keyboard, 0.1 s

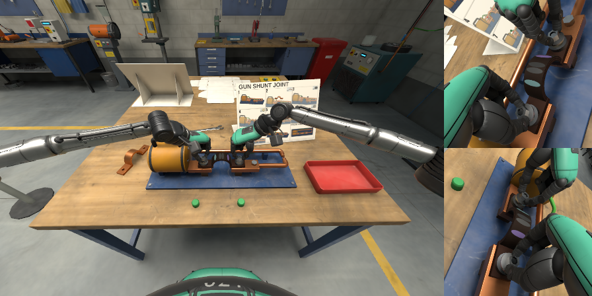R 68 418 376, 1 100 0, -98 1 17, 3, tips 16 34 124, 15 60 126, 6 44 65, -10 41 57, -21 41 52. L -73 418 372, 1 100 -1, -64 0 -76, 3, tips 15 -35 124, 16 -62 126, 6 -44 65, -10 -41 57, -21 -41 52. Base. Head 0 42. Camera 521, 0 70 71, 100 0 0

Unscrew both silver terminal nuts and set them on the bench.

R> q11 x3 thumb -1 0 0 L> d1 q11 x3 middle 0 -1 -1
